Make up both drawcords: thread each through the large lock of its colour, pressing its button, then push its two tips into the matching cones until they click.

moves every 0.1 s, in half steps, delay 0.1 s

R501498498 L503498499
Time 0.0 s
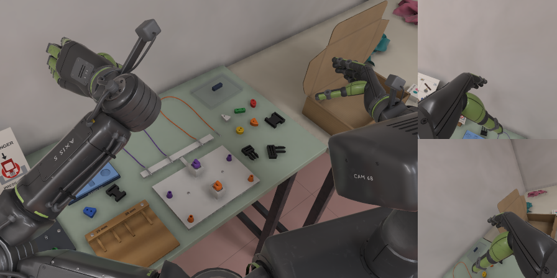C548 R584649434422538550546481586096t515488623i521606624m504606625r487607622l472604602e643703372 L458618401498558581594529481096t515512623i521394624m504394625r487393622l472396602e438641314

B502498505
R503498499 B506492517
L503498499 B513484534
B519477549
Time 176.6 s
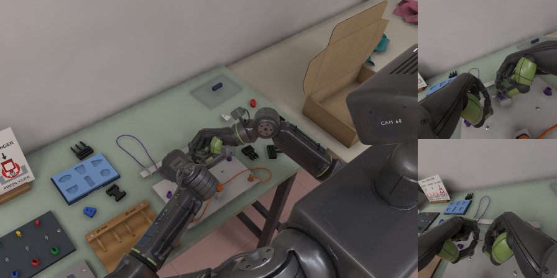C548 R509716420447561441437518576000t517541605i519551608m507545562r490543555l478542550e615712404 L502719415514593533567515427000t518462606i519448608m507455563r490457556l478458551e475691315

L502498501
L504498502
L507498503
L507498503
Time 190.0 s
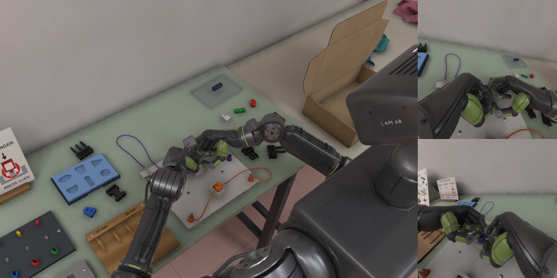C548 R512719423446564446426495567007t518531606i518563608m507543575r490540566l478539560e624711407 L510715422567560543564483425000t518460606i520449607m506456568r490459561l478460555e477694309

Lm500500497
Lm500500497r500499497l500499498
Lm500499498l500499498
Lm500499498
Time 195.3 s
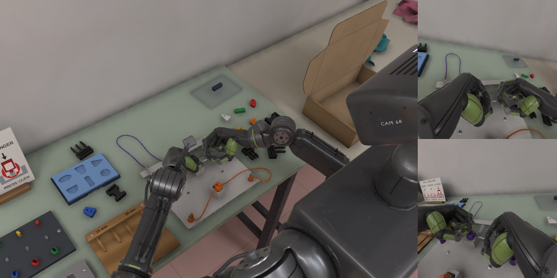C548 R519721428442570458437495578000t518536606i519552607m507545563r490543556l478542551e629713403 L510715422567560543564483425000t518460606i519450607m506455563r490457556l478459551e477694309

R514512508517502481500
R512512507514502482500
R510510507513500484500
R507508505510500487500
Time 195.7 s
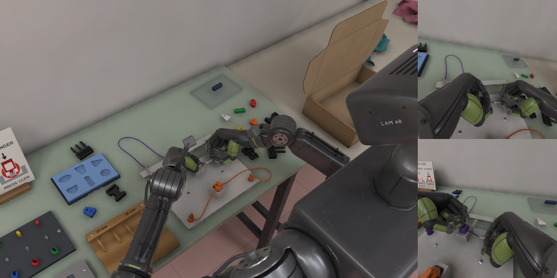C548 R522725430451580466437495578000t518536606i519552607m507545563r490543556l478542551e629712404 L510715422567560543564483425000t518460606i519450607m506455563r490457556l478459551e477694309

R506504502506500492500
R504502500504500495500
hold
hold
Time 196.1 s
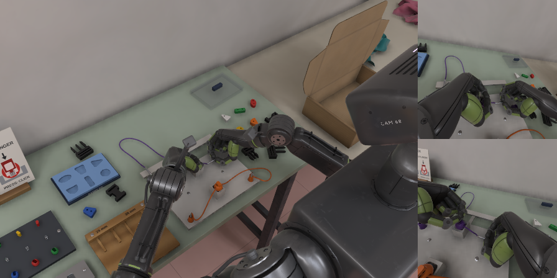C548 R523726432457586471437495577000t518536606i519552608m507545563r490543556l478542551e628712405 L510715422567560543564483425000t518460606i519450607m506455563r490457556l478459551e477694309

Rt500505497i501495497
Rt500502499i500498499
Rt500499500i500501500
Rt500496500i500503500
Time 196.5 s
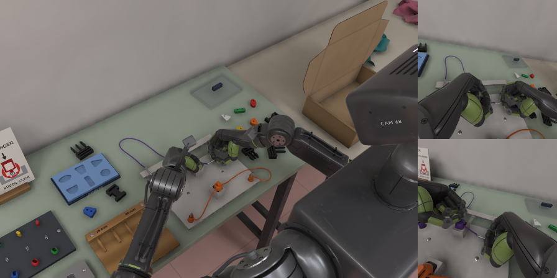C548 R523726431457586471437495577000t518536606i519552608m507545563r490543556l478542551e628712405 L510715422567560543564483425000t518460606i519450607m506455563r490457556l478459551e477694309

Rt500494501i499506500
Ri499510500m500499505r500499502l501498502
Rt500498500i499508500m500498507r500498506l500499503
Rm500498507r500500505l501498506
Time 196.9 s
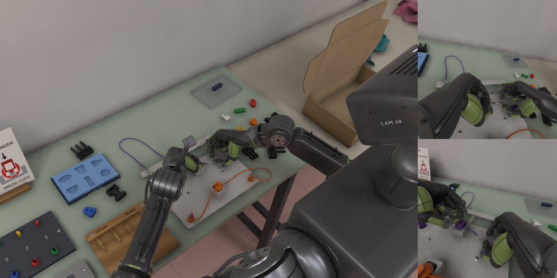C548 R523726431457586471437495577006t518531607i518560608m507544566r490542557l478541552e628712405 L510715422567560543564483425000t518460606i519450607m506455563r490457556l478459551e477694309

Rm499500506r500499503l500499503
R500496500m499500504r500500502l501498503
R500494500m500500503r500500502l501499503
R501490498r500500502
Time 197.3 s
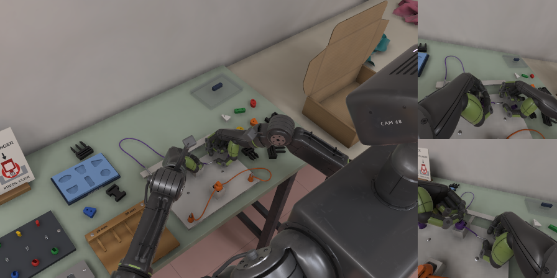C548 R523726432457586471437495577007t518531606i518563608m506543573r490541563l479539557e628712406 L510715422567560543564483425000t518460606i519450607m506455563r490457556l478459551e477694309

R500488496501500498500r500500502
R485486485510502491500r500500502l500500501
R470486474518502488500
R464490471511500496500r500499501
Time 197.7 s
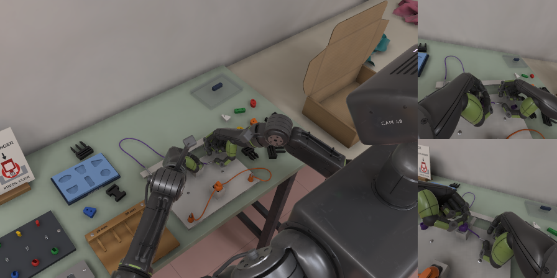C548 R521724430460589476437493578007t518531606i518563608m507543574r490541565l479539559e625712406 L510715422567560543564483425000t518460606i519450607m506455563r490457556l478459551e477694309

R470496474499500506500
R481498483493500510500
R493500491493500510500
R499500497495500507500
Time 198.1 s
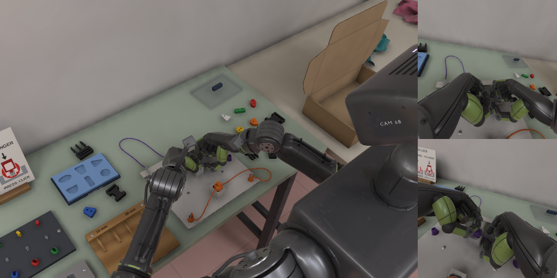C548 R515723425457587475437491577007t518531606i518563608m507543574r490540566l479539559e619713403 L510715422567560543564483425000t518460606i519450607m506455563r490457556l478459551e477695309

hold
R501498498
hold
hold
hold
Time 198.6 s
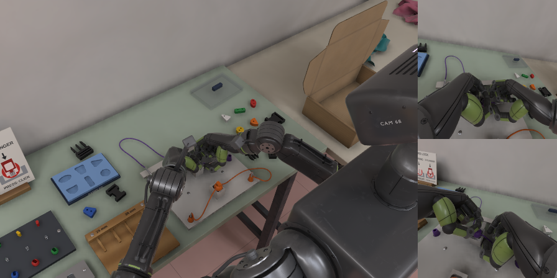C548 R515724425456586474438491578007t518531606i518563608m507543574r490540566l479539559e620714402 L510715422567560543564483425000t518460606i519450607m506455563r490457556l478459551e477694309

Rt500505500i500495500
hold
Ri501495500
Ri501495500
Rt500501500i501495500
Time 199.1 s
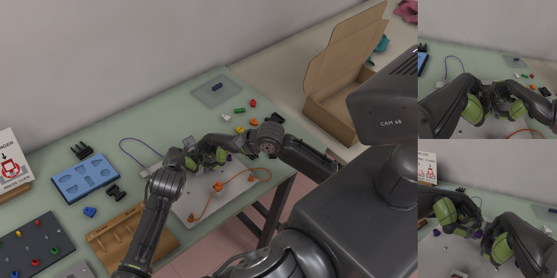C548 R515724425456586474438491578000t518535606i518558608m507543574r490540566l479539559e620714402 L510715422567560543564483425000t518460606i519450607m506455563r490457556l478459551e477694309

Rt500497500i500495500
Rt500499500i500499500
Rt500503498i500497498m500500499r500500499l500501499
Rt500504500i500498500m500500501r500500501l500501500
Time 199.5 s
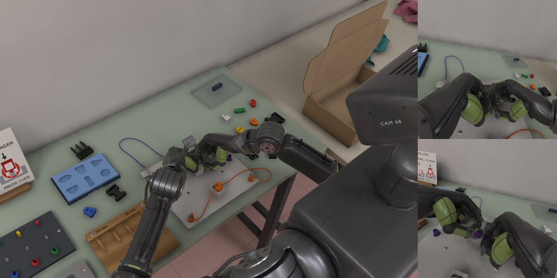C548 R515724425456586474438491578000t518535606i519553608m507543574r490540566l479539559e620714402 L510715422567560543564483425000t518460606i519450607m506455563r490457556l478459551e477694309

Rt500504500
Rt500504501i501496500r500500501l500500501
Rt500505500i501495499
Rt500505499
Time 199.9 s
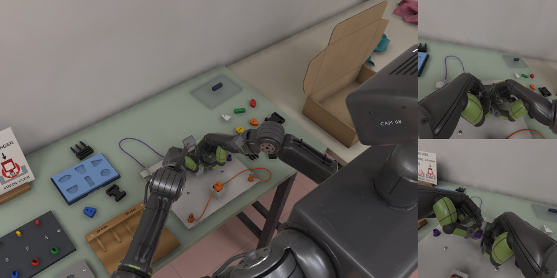C548 R515724425456586474438491578000t518538607i519551609m507543575r490540567l479539560e620714402 L510715422567560543564483425000t518460606i519450607m506455563r490457556l478459551e477694309

Rt500502498i500497498r500500499
Rt501505497i501495496m500500498r500500498l500500499
Rt501508495i502492494m500500497r500500497l501500497
Rt501509495m500500497r500500497
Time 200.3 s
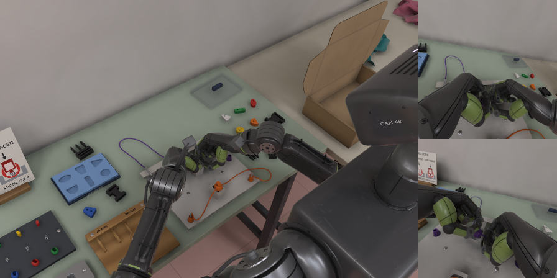C548 R515724425456586474438491578000t518539607i519550608m507543573r490540565l479539558e620714402 L510715422567560543564483425000t518460606i519450607m506455563r490457556l478459551e477694309

Rm500500497r500500497l501501497
Rm500500497r500500497
Rm500500497r500500497l500500498
R502496501m500500497r500500497l500500498
R504494502m500500497l500500498
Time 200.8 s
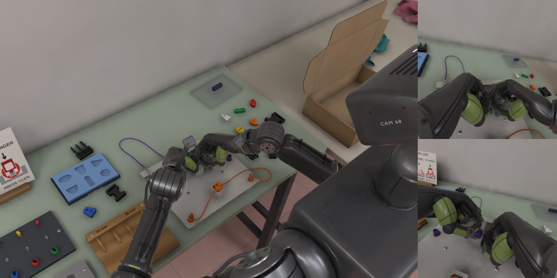C548 R515724425456586474438491578000t517539607i519551608m507543569r490540561l479540555e620714402 L510715422567560543564483425000t518460606i519450607m506455563r490457556l478459551e477694309

R507492503503500499500m500500497r500501497l500501498
R509490504508500492500m500500497l500501498
R510486507513500484500m500500497l500501498
R513480510518500477500m500501498r499501499
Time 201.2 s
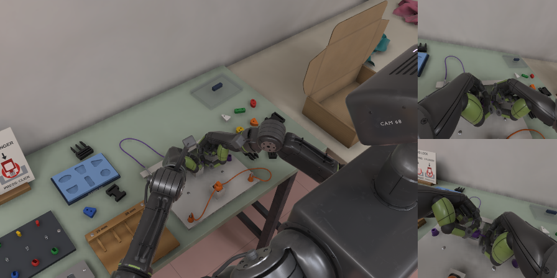C548 R516722426460589477437491577000t517539607i519551608m507543565r491541557l479541552e618713404 L510715422567560543564483425000t518460606i519450607m506455563r490457556l478459551e477694309

R517476512519498476500l500501499
R517472512521490476500m500501499r499501499
R517468512520482478500r500502499
R515468511516476483500
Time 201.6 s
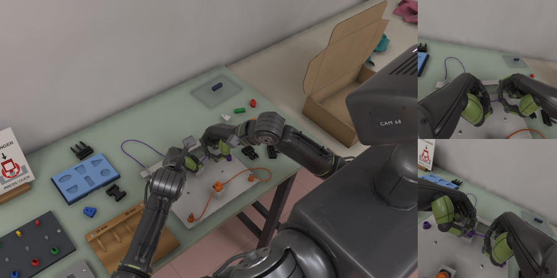C548 R520717429477597490432491572000t517539607i519551608m507545563r490542556l478542551e614709412 L510715422567560543564483425000t518460606i519450607m506455563r490457556l478459551e477694309

R514470508513472484500
R514470508512470483500
R514468508511470485500
R517472507512470488500
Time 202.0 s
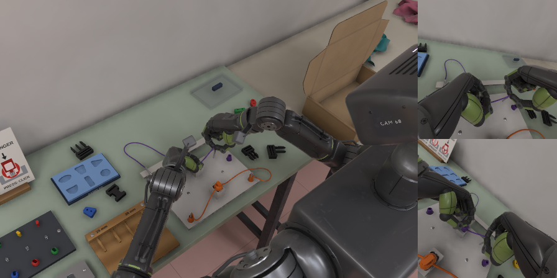C548 R523711432490599497417494555000t517539607i519551608m507545563r490543556l478542551e613703422 L510715422567560543564483425000t518460606i519450607m506455563r490457556l478459551e477694309

R520478504514468489500
R526484500515470491500
R532488496514470493500
R531492494513470495500
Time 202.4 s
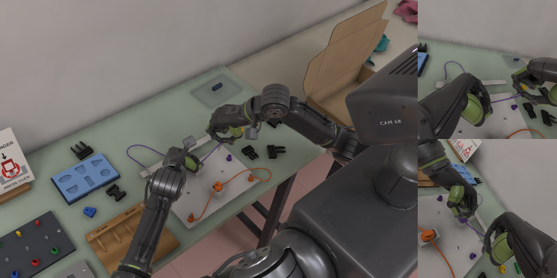C548 R527707433497600505407496537000t517539607i519551608m507545563r490543556l478542551e615699426 L510715422567560543564483425000t518460606i519450607m506455563r490457556l478459551e477695309

R528494497511474496500
R521496496508482497500
R514498497504488500500
hold
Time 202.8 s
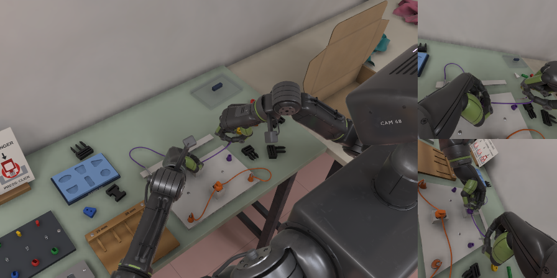C548 R533706433499599513402496518000t517539607i519551608m507545563r490543556l478542551e622696429 L510715422567560543564483425000t518460606i519450607m506455563r490457556l478459551e477694309

R503498499
hold
hold
hold
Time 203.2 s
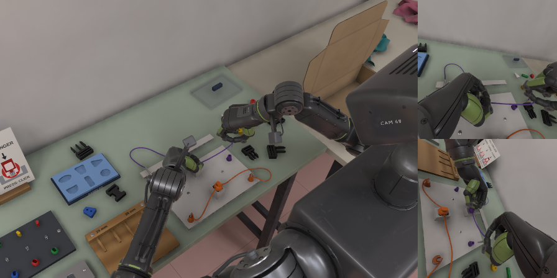C548 R534706433498599514401496515000t517539607i519551608m507545563r490543556l478542551e623696430 L510715422567560543564483425000t518460606i519450607m506455563r490457556l478459551e477694309

hold
hold
R501502498
R501508498
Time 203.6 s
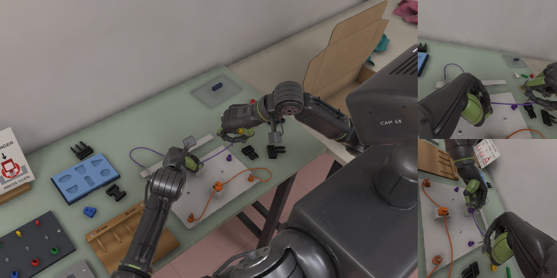C548 R534706433498599514401496516000t517539607i519551608m507545563r490543556l478542551e623696430 L510715422567560543564483425000t518460606i519450607m506455563r490457556l478459551e477694309

R500512496
R500512496
R501510498
R501508498
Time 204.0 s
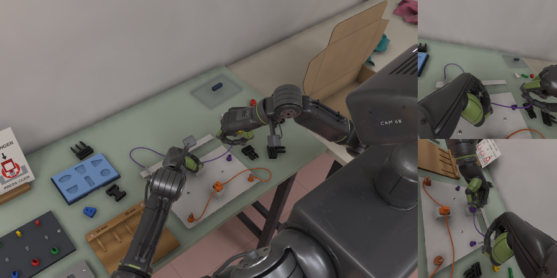C548 R534709432498599514401496516000t517539607i519551608m507545563r490543556l478542551e624697428 L510715422567560543564483425000t518460606i519450607m506455563r490457556l478459551e477694309

R501508498
R501510498
R502512501
R502516501
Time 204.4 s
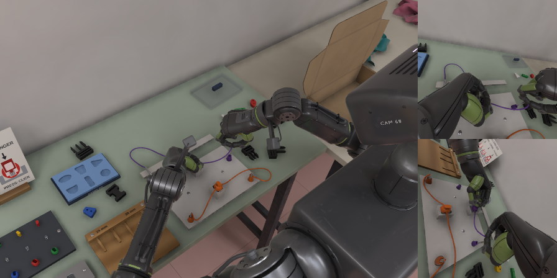C548 R534711432498599514401496515000t517539607i519551608m507545563r490543556l478542551e625698427 L510715422567560543564483425000t518460606i519450607m506455563r490457556l478459551e477694309

R501518498
R501516498
R501508498
hold
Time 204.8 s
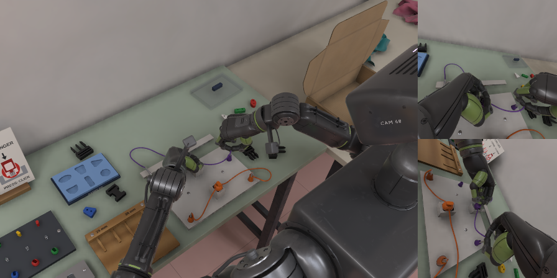C548 R534715432498599513401496516000t517539607i519551608m507545563r490543556l478542551e627699426 L510715422567560543564483425000t518460606i519450607m506455563r490457556l478459551e477694309

R500498500
hold
hold
Rt501505497i501497497m500500502r500499502l500499501 L503498499
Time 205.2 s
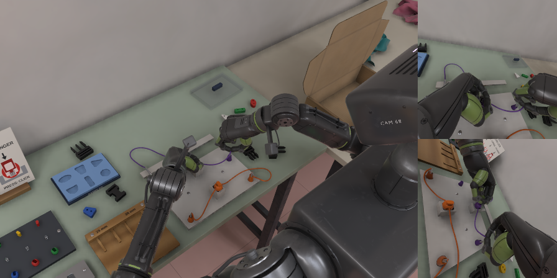C548 R534715432498599514401496516000t517539607i519551608m507545563r490543556l478542551e627699426 L510715422567560543564483425000t518460606i519450607m506455563r490457556l478459551e477694309

Rt500498499i499505499m499499507r500499504l501498505 L503494497
Rt500493500i499510499r500497507l501497506 L503490497
Rt500492501i498510500m500498506r500498507l501498506 L501488498
Rt500494500m500499504r500499505 L500484500
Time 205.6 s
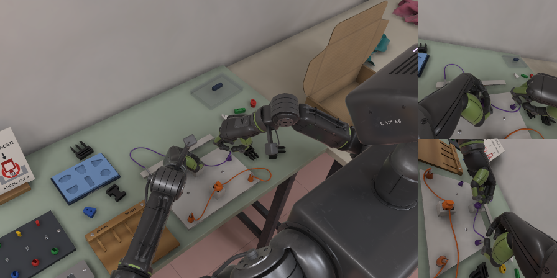C548 R534715432498599514401496516001t517535606i518558607m506543569r490540562l479539556e627699426 L511714422567560543564483425000t518460606i519450607m506455563r490457556l478459551e477694309

R501496498t500498500i500502500m500499503r500500502 L497482497
Rm500500502r500500502l500500501 L485472489501502503500
Rm500501502r500500501 L472462484501506507500
L466472488501516513500
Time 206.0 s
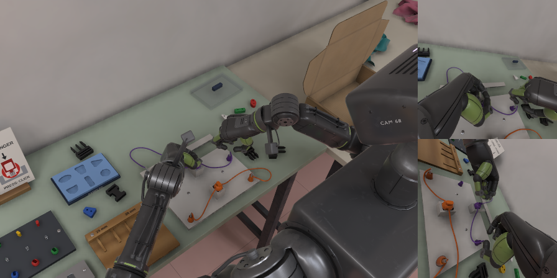C548 R534715432498599514401496516006t517532607i518562608m506542573r490540566l479539559e627699426 L508709421567561543563484424000t518460606i519450607m506455563r490457556l478459551e475692308

L465488496500524520500
R503498499 L466498503500526524500t500498499i500502499m500499499r499499499l500499499
L470500504502528525500t500499499i500501499m500500501r500501501l500500501
R503496499 L472502505503528523500m500501503r500501502l501501502
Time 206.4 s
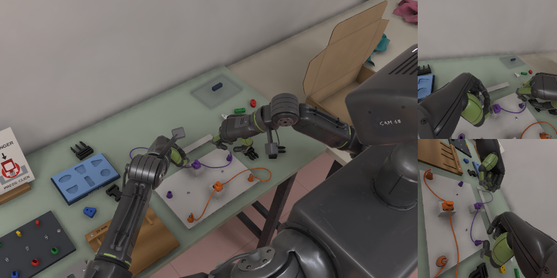C548 R534715432498599514401496516006t517532607i518562608m506543574r490540566l479539559e627699426 L500708420563571532551493414000t517460606i519449607m506455562r490456556l478458551e469684309

L472502505501526522500m500501504r500502503l501501503
L472502505502526525500m500501503r500501503l501501502
L473502506502528525500m500500502l500501502
L473504506500528524500m500500502
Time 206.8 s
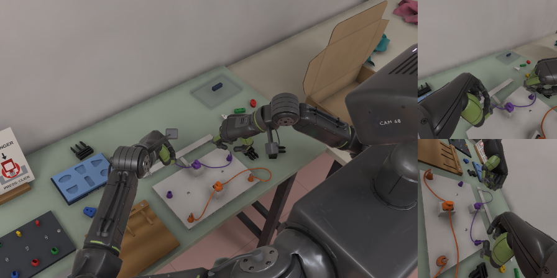C548 R534715432498599514401496516006t517532607i518562608m506543574r490540566l479539559e627699426 L493709421555581520533502406000t517460606i519449607m507456566r490459559l479460554e466679312

L472504505502526525500
L472504505502526525500
R501496498 L473502506502526525500t500499499
L473502506502528525500
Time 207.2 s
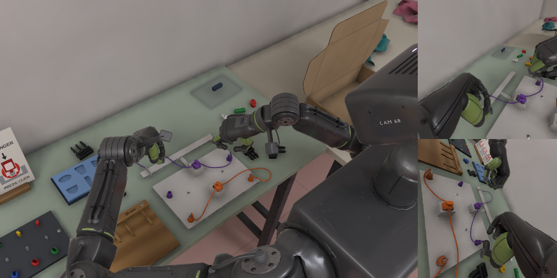C548 R534715432498599514401496516006t517532607i518562608m506543574r490540566l479539559e627699426 L485711422540591510510507401000t517460606i519449607m507456568r490459560l478460555e465675318

L472504503500528524500
L472504503501526522500
L473504506503526523500
L472504503502528525500
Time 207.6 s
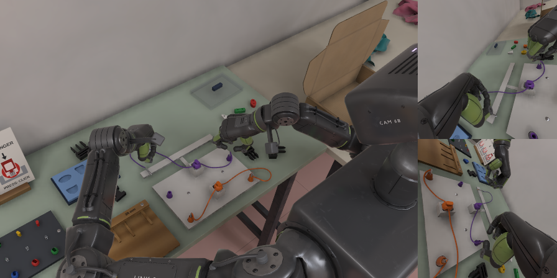C548 R534714432498599514401496516006t517532607i518562608m506543574r490540566l479539559e626699426 L478712423525597504488508401000t517461606i519449607m507456568r490459560l478460555e465673322

L474504504502526525500
R503496499 L476504505501524522500
L480504502500522520500
L484502502503516514500
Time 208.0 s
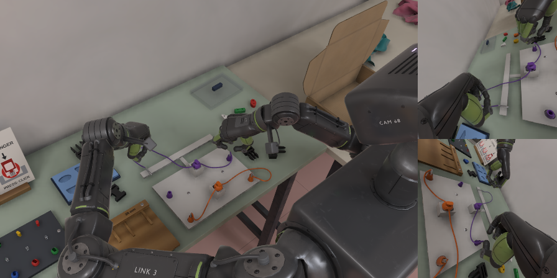C548 R534714432498599514401496515006t517532607i518562608m506543574r490540566l479539559e627699426 L472713424511599502470505405000t517461606i519449607m507456568r490459560l478460555e465671326

L489500500502510510500
hold
L500498500499502502500
hold
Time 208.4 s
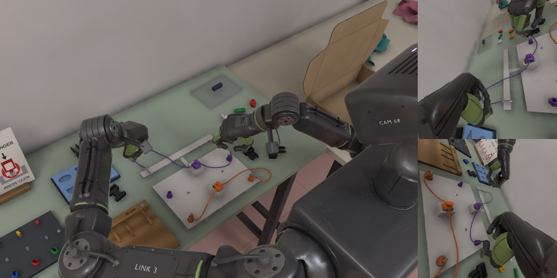C548 R534714432498599514401496516006t517532607i518562608m506543574r490540566l479539559e627699427 L470714424505600502463504407000t517461606i519449607m507456568r490459560l478460555e465670327

hold
R502498501497500501500t500505500i500495500
R501496503493500501500
R500496504491500500500i500495500
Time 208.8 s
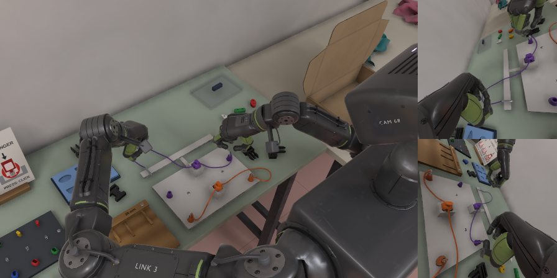C548 R534714433498599512401496516002t517534607i518560608m506543574r490540566l479539559e627699427 L470714424505600502463503407000t517461606i519449607m507456568r490459560l478460555e465670328

R502498505488498502500i500495500
R502498505488498502500t500501500i500495500
R502496505490500502500t500501500i500495500
R501496503493500501500t500502500i500496500
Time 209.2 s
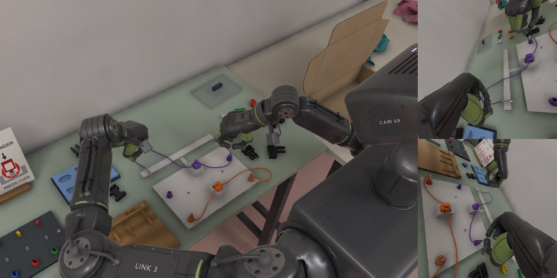C548 R534714434497600503401496515000t517537607i519553608m506543574r490540566l479539559e627698427 L470714424505600502463503407000t517461606i519449607m507456568r490459560l478460555e465670328

R502498501493500501500t500504500
R500502500t500504500
R501510498500500500500t500502499i500499499 Lt501498499
R501512498t501502498i501497498m500500499r500500499l500500499
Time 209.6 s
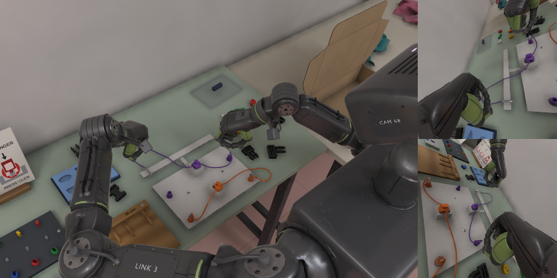C548 R534715434496600500401496515000t517540607i519552609m506543574r490540566l479539559e628698427 L470714424505600502463503407000t517461606i519449607m507456568r490459560l478460555e465670328

R501510498m500500497r500500497l500501498
Rm500500497l501500498
Rt500502499m500500497r500500497l501501498
Rm500500497r500501498l500501498
